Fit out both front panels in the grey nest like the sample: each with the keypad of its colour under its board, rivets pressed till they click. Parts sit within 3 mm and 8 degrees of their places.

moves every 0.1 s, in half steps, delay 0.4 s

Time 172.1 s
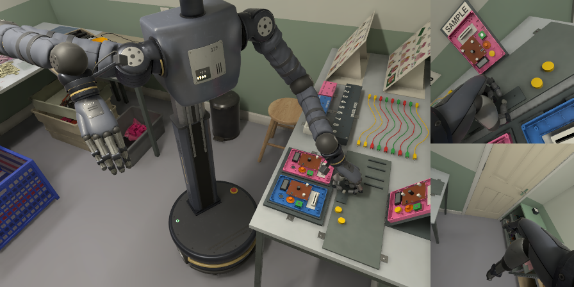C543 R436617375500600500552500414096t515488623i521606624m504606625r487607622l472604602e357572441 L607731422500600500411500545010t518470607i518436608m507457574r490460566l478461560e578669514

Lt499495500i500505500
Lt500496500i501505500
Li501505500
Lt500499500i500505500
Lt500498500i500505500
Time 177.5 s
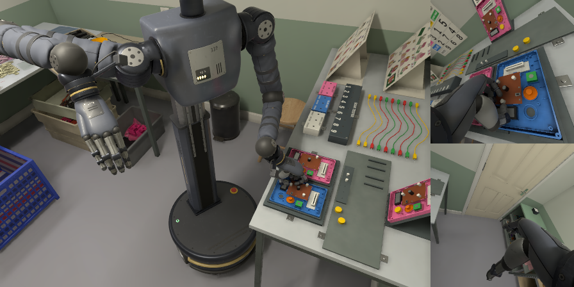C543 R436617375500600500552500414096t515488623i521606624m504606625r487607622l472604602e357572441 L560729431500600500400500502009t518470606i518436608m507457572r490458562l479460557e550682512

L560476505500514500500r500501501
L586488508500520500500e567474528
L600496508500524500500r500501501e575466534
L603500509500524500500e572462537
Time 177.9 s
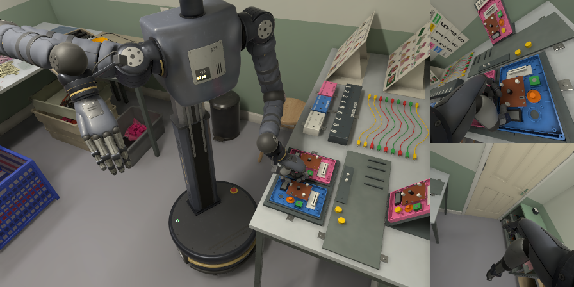C543 R436617375500600500552500414096t515488623i521606624m504606625r487607622l472604602e357572441 L563722432500600500400500504009t518470606i518436608m506457574r490458564l478460559e553681513

L603500509500524500500
L603498509500526500500
L601500510500526500500
L598504508500524500500
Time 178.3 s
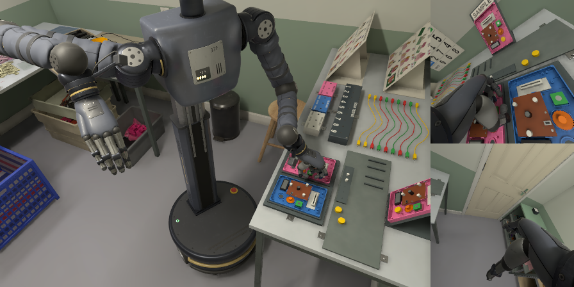C543 R436617375500600500552500414096t515488623i521606624m504606625r487607622l472604602e357572441 L583721433500600500402500521009t518470606i518436608m506457574r490460566l479460559e568675520

L585516506500518500500
L564526506498512501500
L533524505
L509516502499502498500
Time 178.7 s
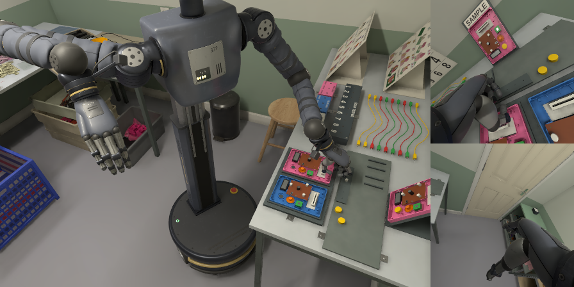C543 R436617375500600500552500414096t515488623i521606624m504606625r487607622l472604602e357572441 L605721435500600501408499539009t518470606i518436608m506457574r490460566l479460559e580665526

hold
hold
L500500500
hold
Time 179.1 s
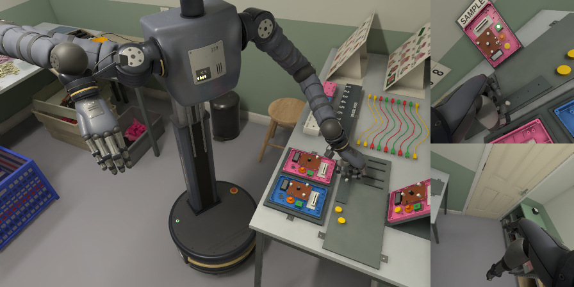C543 R437617375500600500552500414096t515488623i521606624m504606625r487607622l472604602e357572441 L614726436499600500410499544009t518470606i518436608m506457574r490460566l479460559e583663527

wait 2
L500506500
L500514500e501498498
L500522500501500502500
L502522501
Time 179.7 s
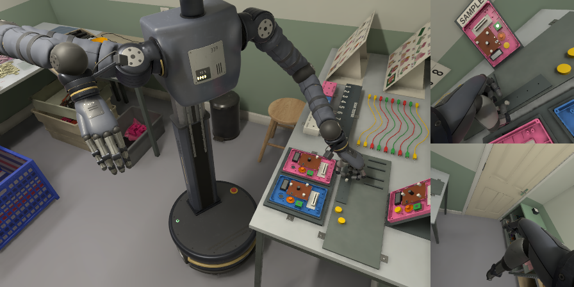C543 R436617375500600500552500414096t515488623i521606624m504606625r487607622l472604602e357572441 L614726436500600500410500544009t518470606i518436608m506457574r490460566l479460559e583663527

L500516500
L500508500
hold
hold
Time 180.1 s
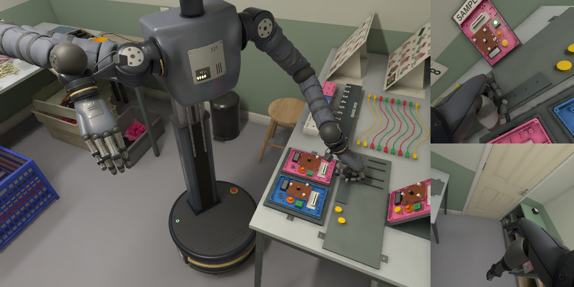C543 R436617375500600500552500414096t515488623i521606624m504606625r487607622l472604602e357572441 L614730436499600501410499544009t518470606i518436608m506457574r490460566l479460559e583663526

hold
Lt500496500i501504500
Lt500495500i501505500
Li501505500
Li500505500
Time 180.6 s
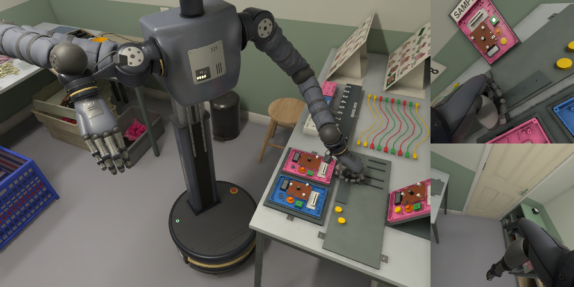C543 R436617375500600500552500414096t515488623i521606624m504606625r487607622l472604602e357572441 L614731436499600500410499544009t518470606i518436608m506457574r490460566l479460559e582664525

Li500505500
Lt500499500i500505500
Lt500501499i500501499
Lt500498498i500502498m500500499r500500499l500500499
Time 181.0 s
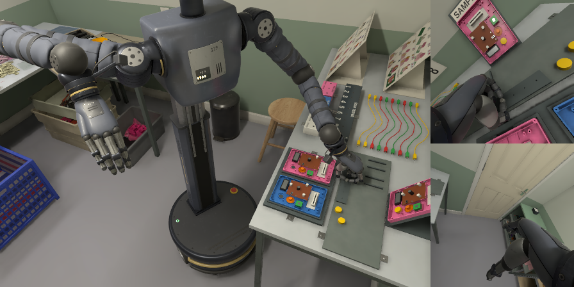C543 R436617375500600500552500414096t515488623i521606624m504606625r487607622l472604602e357572441 L614731436499600500410499544002t518466606i519441608m506457574r490460566l479460559e582664525

Lt501495497i501504497m500500497r500500497l500500497
hold
Lt501495498i501506498m500500497r500500497
L500492500m500500497r500500497l501499498
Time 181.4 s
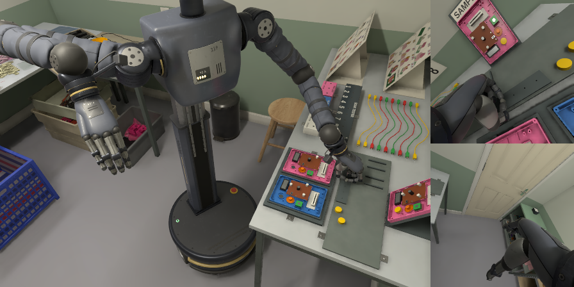C543 R436617375500600500552500414096t515488623i521606624m504606625r487607622l472604602e357572441 L614731436499600500410499544001t517466606i519444608m506457574r490460566l479460559e582664525

L500482500t500494498m500500497l501499498
L495466504500498500500m500500497r500500497l501499498
L486454510500494500500m500500497r500499497l500500498
L459460529500488500500
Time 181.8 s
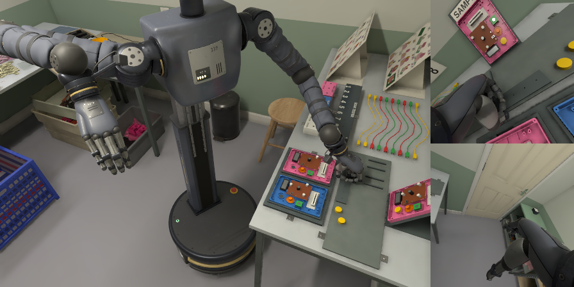C543 R436617375500600500552500414096t515488623i521606624m504606625r487607622l472604602e357572441 L614731436499600500410499544000t518465605i519445607m506457570r490460562l479460556e582664525

L431476548500484500500m500500497r500499498l500500498
L417490558500484500500e472504546
L415498559500484500500e469504545
L424508552500486500500i501506497m500499499r500499499l500499499e465508537
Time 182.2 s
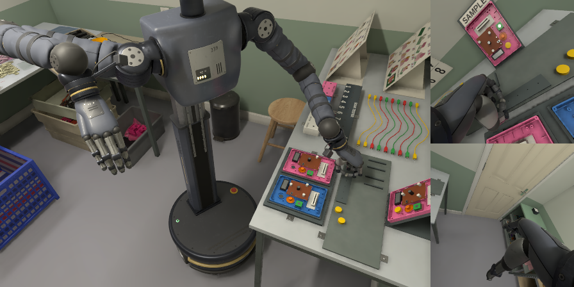C543 R436617375500600500552500414096t515488623i521606624m504606625r487607622l472604602e357572441 L610723439499600500408499540000t517465606i519445608m506457566r490459559l479459553e582662529

L437516542500488500500e467510529
L462518526
L486516508502498501500m500499499r499499499
hold
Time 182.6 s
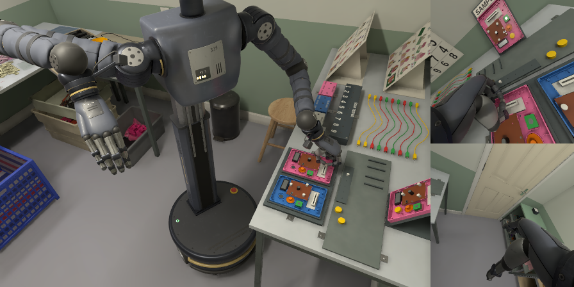C543 R436617375500600500552500414096t515488623i521606624m504606625r487607622l472604602e357572441 L592722451500600499404500529000t517465606i519445608m506456564r490459557l478459552e575664539

hold
hold
hold
hold
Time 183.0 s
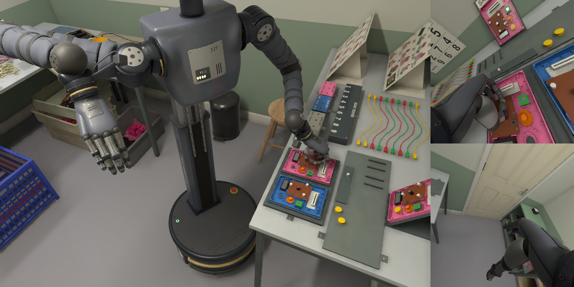C543 R436617375500600500552500414096t515488623i521606624m504606625r487607622l472604602e357572441 L587725454499600500403499526000t517465606i519445608m506455563r490458556l478458551e572665541

L500508500
L501516502
L501518502
L500514500
L498508501
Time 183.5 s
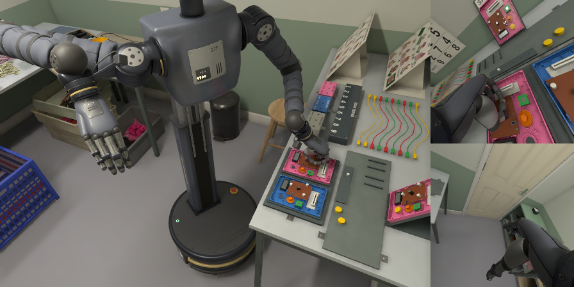C543 R436617375500600500552500414096t515488623i521606624m504606625r487607622l472604602e357572441 L587725454499600500403499526000t517465606i519445608m506455563r489457556l478458551e572665541

hold
Lt501495498i501504497
L502502499t501497499i501503498
Li501502499m500501502r500500501l501500501
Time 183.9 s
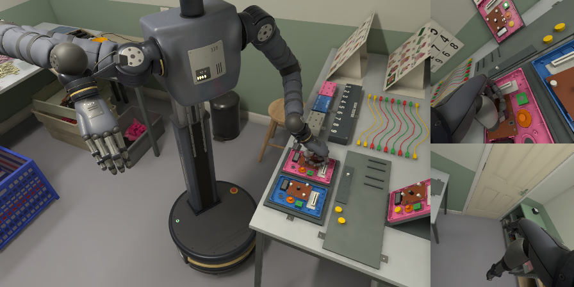C543 R436617375500600500552500414096t515488623i521606624m504606625r487607622l472604602e357572441 L587728455499600500403499526000t517465606i519445608m506455563r489457556l478458551e571666541

Lt500498499i500502499m500501503r500500502l501501502
Lt500498499m500500502l500501501
Lt500499500i500501500m500499499r500500499l500500499
Lt500501500i500499500m500500498
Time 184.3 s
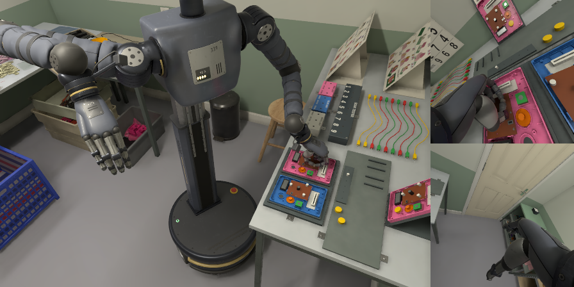C543 R436617375500600500552500414096t515488623i521606624m504606625r487607622l472604602e357572441 L587729455499600500403499526001t518465606i519445608m506455563r489457556l478458551e571666541

Lt500502500i500498500m500500498
Lt500504501i500497500m500500499
L500500500t500504500i500496499
Lt500505500i499494500m500501505r500502503l500500503
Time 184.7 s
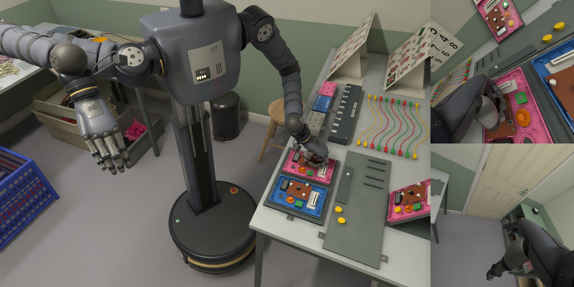C543 R436617375500600500552500414096t515488623i521606624m504606625r487607622l472604602e357572441 L587729455499600500403499526001t518466606i519444608m506455564r490458558l478459552e571666541

Lt500501499i499495500m500502507r500502506l500501503
Lm500502508r500500505l501503504
Lm500500506r500500503l501502504
L500498500t500499500i500499500m500499504r500500502l500500503
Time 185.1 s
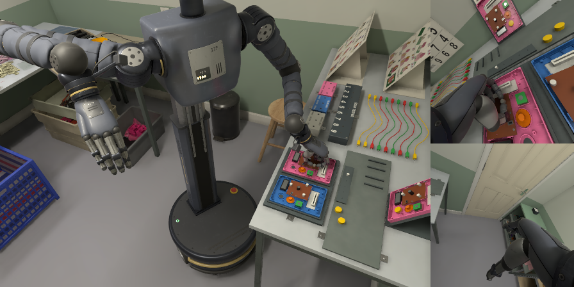C543 R436617375500600500552500414096t515488623i521606624m504606625r487607622l472604602e357572441 L587729455499600500403499526008t518470607i519440607m506455563r490458557l478459551e571666541

L500488500m500499503r500500502l500499503
L502478499r500500502l501500502
L513472496499502498500r500500502l501500501
L532470488499506498500r500500502l501500501
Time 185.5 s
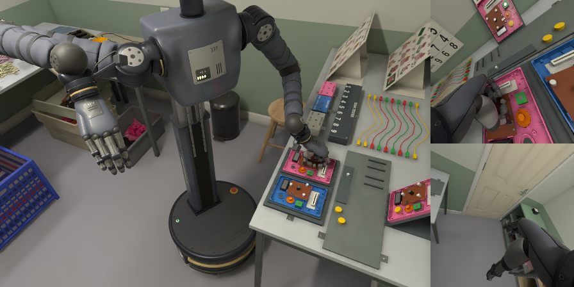C543 R436617375500600500552500414096t515488623i521606624m504606625r487607622l472604602e357572441 L587729455499600500403499526009t518471606i518436608m506457572r490459562l479461556e571666541

L558478477500512500500l500500501
L580490468500516500500
L592498464500518500500e548472478
L592502464500516500500
